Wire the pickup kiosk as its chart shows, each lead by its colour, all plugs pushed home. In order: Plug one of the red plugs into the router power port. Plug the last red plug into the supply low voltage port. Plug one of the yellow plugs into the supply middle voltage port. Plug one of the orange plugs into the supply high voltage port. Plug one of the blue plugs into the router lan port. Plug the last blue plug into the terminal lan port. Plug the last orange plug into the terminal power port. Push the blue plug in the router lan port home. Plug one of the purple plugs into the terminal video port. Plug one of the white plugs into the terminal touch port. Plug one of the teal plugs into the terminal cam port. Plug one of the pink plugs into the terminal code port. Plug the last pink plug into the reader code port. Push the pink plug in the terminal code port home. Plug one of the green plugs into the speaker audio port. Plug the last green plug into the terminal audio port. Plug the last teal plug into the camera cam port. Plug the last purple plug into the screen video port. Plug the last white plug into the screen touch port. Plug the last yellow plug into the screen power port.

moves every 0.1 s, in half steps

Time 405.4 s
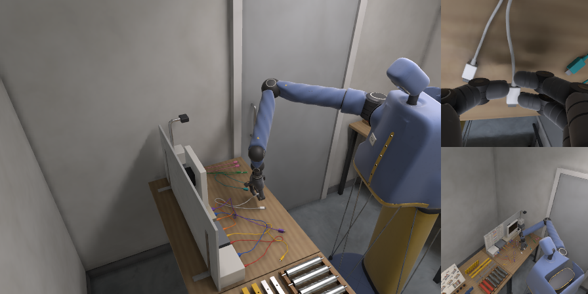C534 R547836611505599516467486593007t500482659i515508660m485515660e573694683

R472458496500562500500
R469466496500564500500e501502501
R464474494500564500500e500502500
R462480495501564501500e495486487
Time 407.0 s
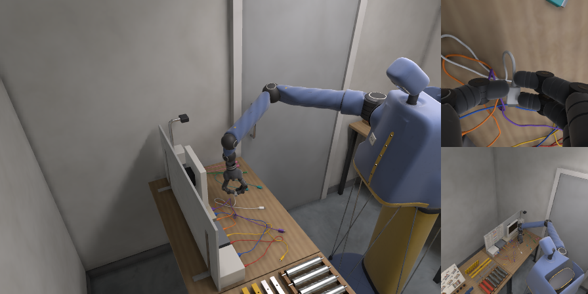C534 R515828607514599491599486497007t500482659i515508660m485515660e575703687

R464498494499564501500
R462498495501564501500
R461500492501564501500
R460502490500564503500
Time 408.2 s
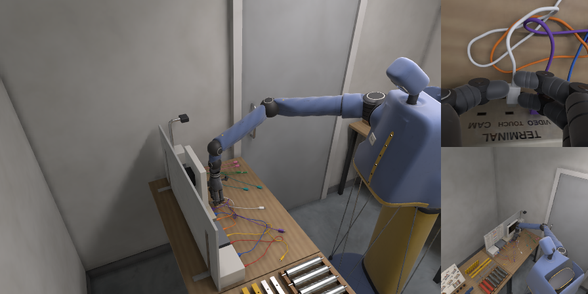C534 R484840600498599484541486410007t500482659i515508660m485515660e571720675

R484510494
hold
hold
hold
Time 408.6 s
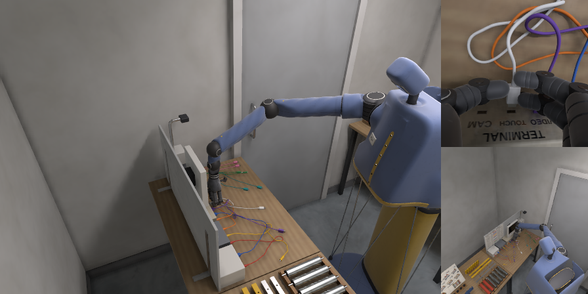C534 R483841600497599484542487410007t500482659i515508660m485515660e571721673

R503498497
hold
hold
R501498499
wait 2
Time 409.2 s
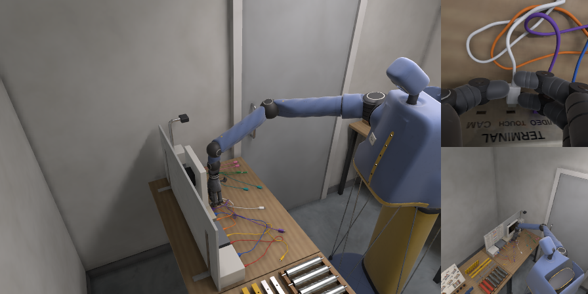C534 R483841599497599484542487410007t500482659i515508660m485515660e571721673

R503496497
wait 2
R500498497
R496498496499498501500
R491500495
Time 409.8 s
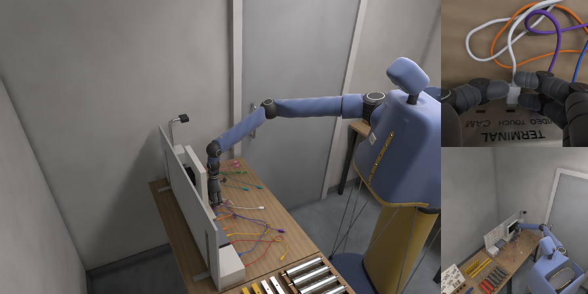C534 R482841599497599484543486411007t500482659i515508660m485515660e570721672

R491500495499498501500
R493500493
R491500495
R491498495
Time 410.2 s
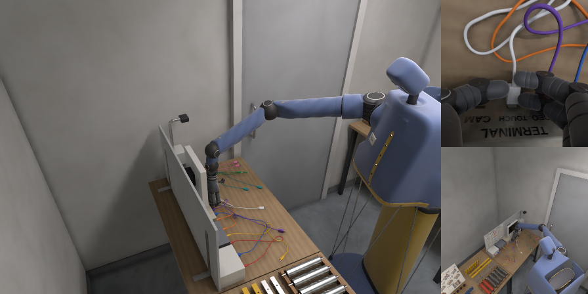C534 R480842598497598483544486411007t500482659i515508660m485515660e570722670

R494498495
R490496493
R488496492
R485496489
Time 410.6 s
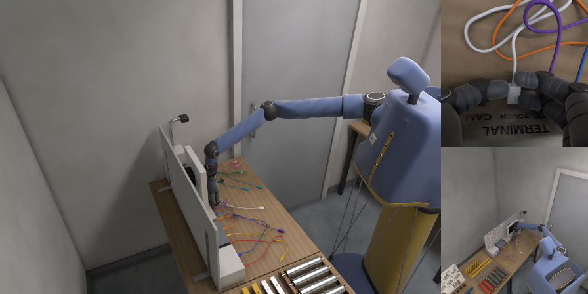C534 R479842598497599483544486411007t500482659i515508661m485516660e569722668

R484496488
R481496488
R483496489
R501498499
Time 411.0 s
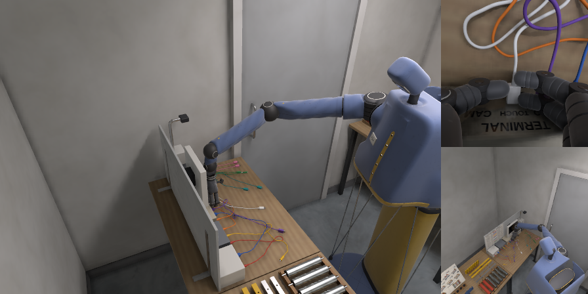C534 R478842597497599483543486411007t500482659i515508661m485515660e569722666

hold
R501500499
hold
hold
hold
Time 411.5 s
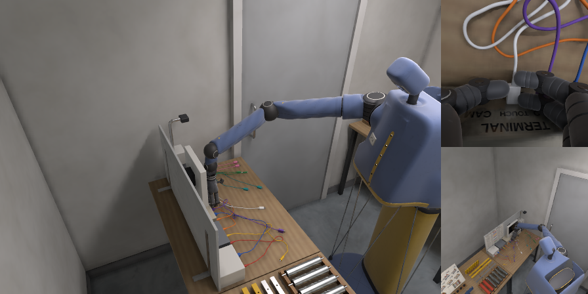C534 R478842597496598483543486411007t500482659i515508661m485515660e569722668

R501496496i500486491m500486493
R504496496t500510494i500496495m500493496
Rt500499498i500509498m500503499
Rt500493500i500512499m500508500
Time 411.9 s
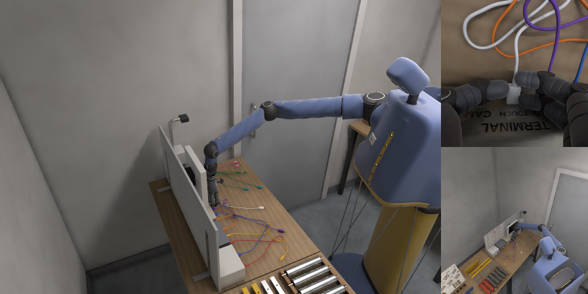C534 R478842597497598483543486411009t500482658i515511659m485517660e569722668

Rt500492501i500515501m500508501
Rt500493501i500509501m500507501
Rt500498500m500506501
R504496498m500505501
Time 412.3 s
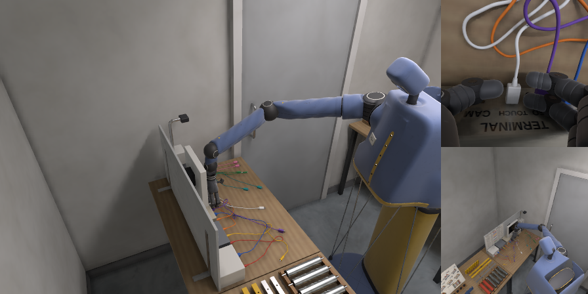C534 R478841597497598483544486411027t500474659i515524660m485523659e569722668

R511482502500500500500t500501500
R523464510
R551458528500494500500m500499500
R577464544500482500500m500498500
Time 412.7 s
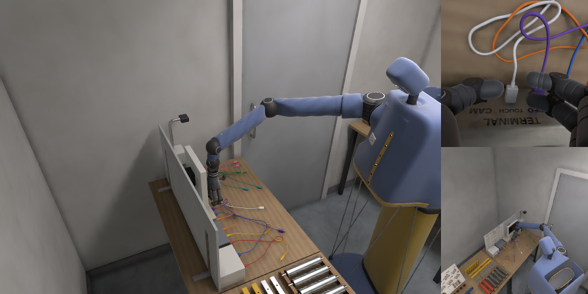C534 R483836600497598483545486412028t500475659i515524660m485526660e572719676

R578476545500464500500m500497500
R561484537499448499500
R548490528500438497500e506474517
R542492528501436499500e502472510
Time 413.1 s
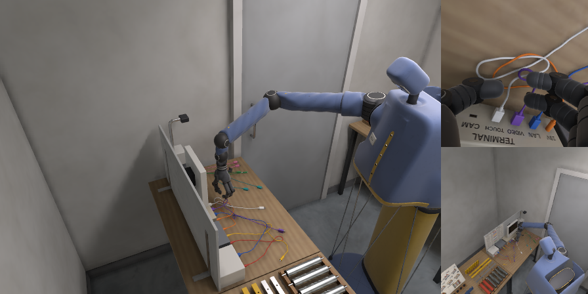C534 R497833609502598482572486432026t500475659i515524660m485524660e577714689

R539492525501434499500e502474504
R537494528501434499500e500478500
R535494530501434499500e494478495
R534496528501436499500e497478494
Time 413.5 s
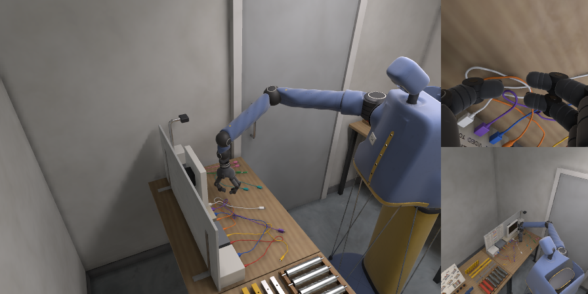C534 R505832615510599486596487474026t500475659i515524660m485524660e577708691

R534498525500436500500e494478495
R531496526500434500500
R532498527501434499500
R532496527501434499500
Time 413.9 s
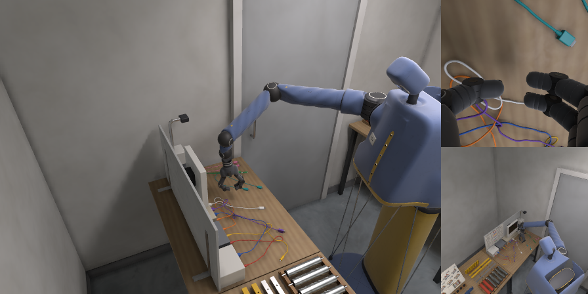C534 R511832620514599491598487517026t500475659i515524660m485524660e577702691

R532496527500434500500
R532496527500436500500
R534496528500436500500
R537498528500436500500e501472501
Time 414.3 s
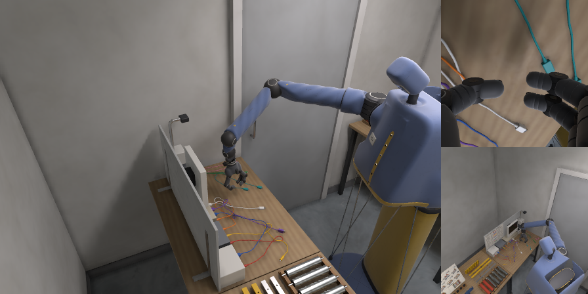C534 R518832627517599499575488565026t500475659i515524660m485524660e578697693

R538496530500436500500
R541496532501436499500
R542496534503442500500
R541498532500450500500
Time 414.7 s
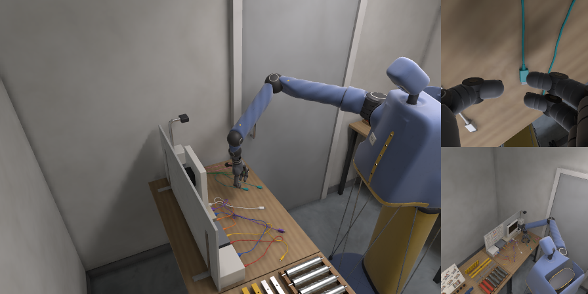C534 R525832634515599506542488590026t500475659i515524660m485524660e580690696

R531496526500464500500
R522498517500478500500
R512498505
R506496500501498499500
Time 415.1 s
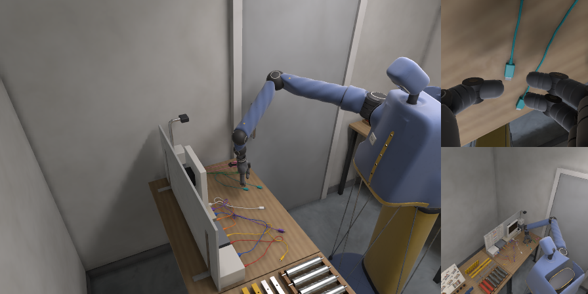C534 R531832639513599510519488597026t500475659i515524660m485524660e582688700

R501496499
hold
hold
hold
R503496500
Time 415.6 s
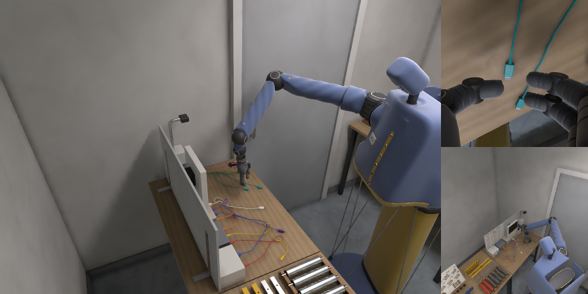C534 R531832639514599510519487597026t500475659i515524660m485524660e582688699

R503494500
hold
R501496499
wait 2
R501508499
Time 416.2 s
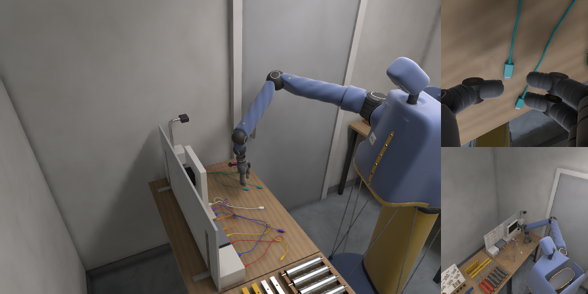C534 R531832640514599510519487597026t500475659i515524660m485524660e582688699

R501522499
R501542499
R501556499501498501500
R500560500e488536486
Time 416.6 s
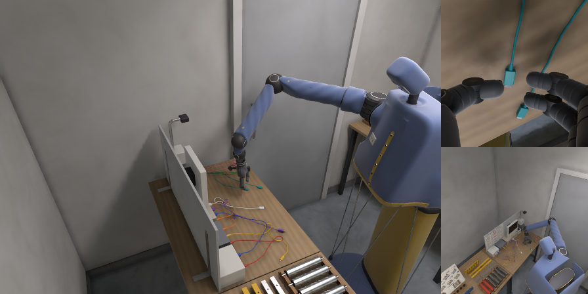C534 R531840640514598511519487597026t500475659i515524660m485524660e580693697

R501552499e487532485
R501536499
R501520499
R503510500
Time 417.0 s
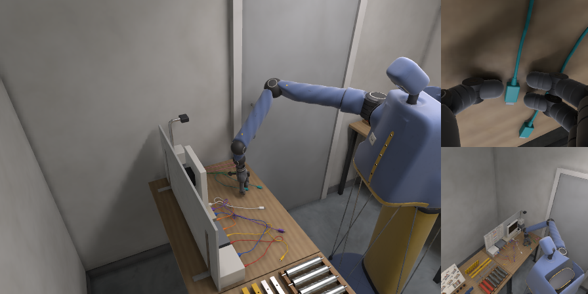C534 R531849640513598511519487597026t500475658i515524660m485524660e579698695

hold
R503500500
R503500500500500500500
Rt500502501i500496500m500496500
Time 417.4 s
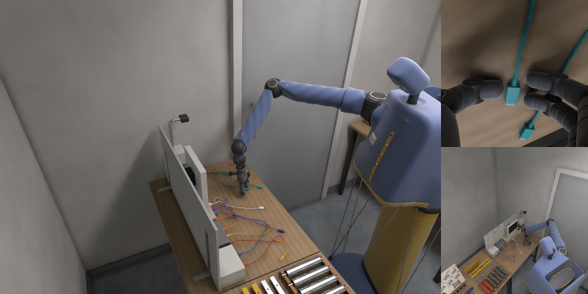C534 R530850640513599510519487597026t500476658i515524660m485524660e579698695

R504500498t500503501i500495500m500495500
R507500498t500503501m500495500
Rt500503501i500495500m500495500
Rt500502501i500495500m500495500
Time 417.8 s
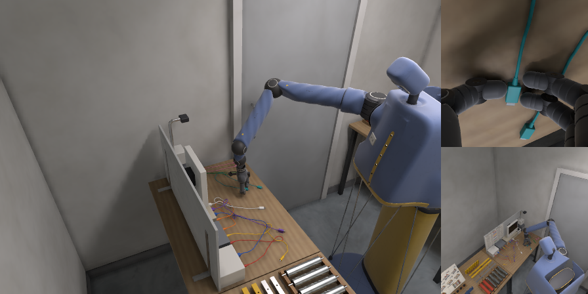C534 R531850639513599510519488597016t500479658i515519660m485518660e579698695

Rt500502501i500495500m500495500
Rt500498501i500495500m500500499
Ri500495500m500501499
Ri500495500
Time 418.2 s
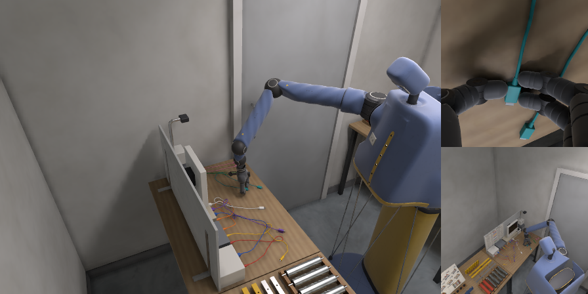C534 R531850639513599510519488597012t500480658i515513660m485516660e579698695

Ri500499500
Rt500506498i500496498m500495498
Rt500513495i500492495m500490496
Rt500517491i500487492m500486493
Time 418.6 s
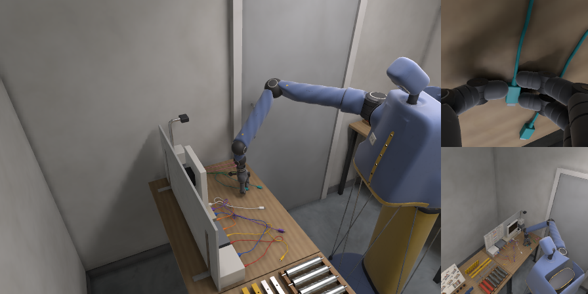C534 R531850639513599510519487597009t500481657i515510659m485516659e579699695

Rt500516491m500486493
Rt500516491
Rt500517491i500488494
Rm500486494
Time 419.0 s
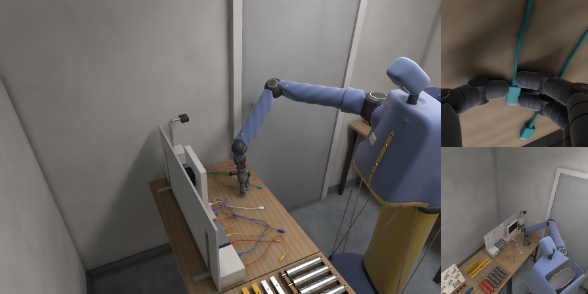C534 R531850639513599510519487597008t500482658i515510659m485515659e579698695

R503498500i500487493m500485493
R503484500
R501466499
R498444496500516500500
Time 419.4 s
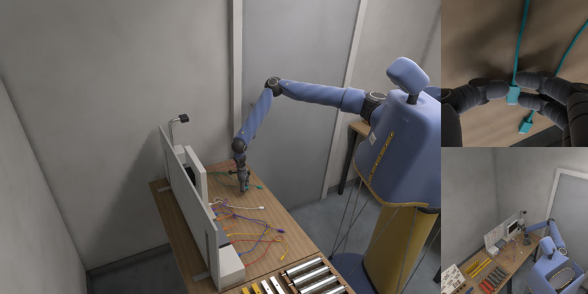C534 R531847639513599510519487597008t500482659i515509659m485515660e580697696

R495434493500538500500
R487436491500552500500
R481444485500556500500
R474456481500560500500
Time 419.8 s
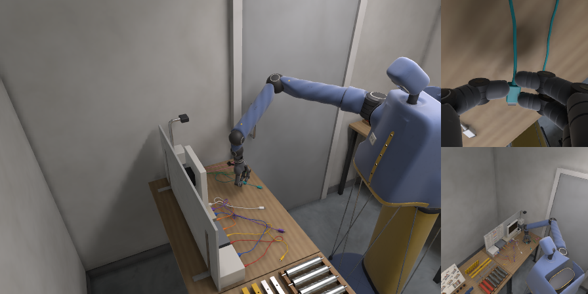C534 R527833637515599504555488583008t500482659i515509659m485515660e582693700

R468466479499560499500e497508494
R467476477499560499500e494510489
R464482475500562500500
R466488475500562500500
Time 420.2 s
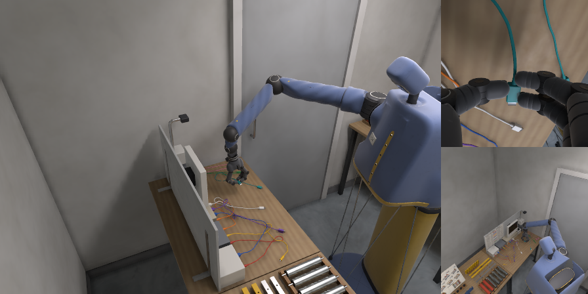C534 R519829632516599496586488549008t500482659i515509659m485515660e581695699

R466494475500562500500
R465496476499562501500
R465496476499562501500
R467498477499562501500
